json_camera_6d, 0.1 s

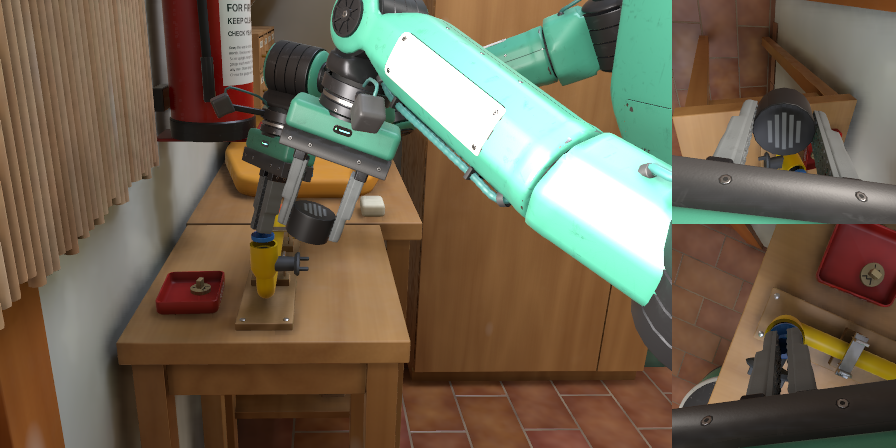R -101 -2 851, -24 96 16, -57 -28 78, 7. L -26 -4 657, -32 88 36, -94 -33 -3, 45. Base. Camera 428, 1 -94 -33
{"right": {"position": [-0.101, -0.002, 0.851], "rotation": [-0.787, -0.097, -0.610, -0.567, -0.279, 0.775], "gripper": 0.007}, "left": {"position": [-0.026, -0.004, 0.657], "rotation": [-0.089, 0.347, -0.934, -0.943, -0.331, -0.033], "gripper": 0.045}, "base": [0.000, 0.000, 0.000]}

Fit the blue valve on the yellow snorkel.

{"right": {"position": [-0.100, 0.003, 0.852], "rotation": [-0.787, -0.096, -0.610, -0.567, -0.278, 0.776], "gripper": 0.000}, "left": {"position": [-0.026, -0.004, 0.657], "rotation": [-0.089, 0.347, -0.934, -0.943, -0.331, -0.033], "gripper": 0.036}, "base": [0.000, 0.000, 0.000]}
